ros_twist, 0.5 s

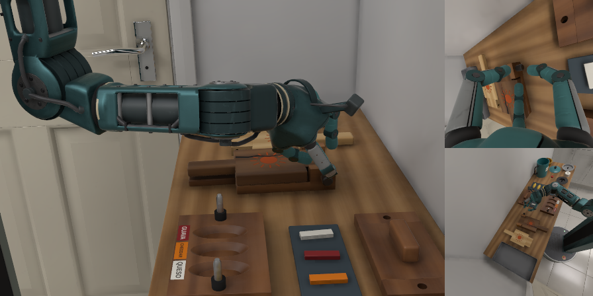R 461 -48 91, 54 34 -77, -71 -32 -63, 35, tips 0 -25 152, 22 13 152, -22 13 152. Base. Camera 153 -772 453, 18 90 -40, 97 -22 -5

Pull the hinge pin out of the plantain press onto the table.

twist: {linear: {x: -0.005, y: -0.001, z: -0.035}, angular: {x: 0.00, y: 0.00, z: 0.00}}
gripper: {position: 0.032}
thumb: {thumb_x: 0.000, thumb_y: -0.003, thumb_z: 0.006}
index: {index_x: 0.007, index_y: 0.003, index_z: 0.008}
middle: {middle_x: -0.007, middle_y: 0.003, middle_z: 0.008}
cmd_vel: {linear: {x: 0.000, y: 0.000}, angular: {z: 0.000}}
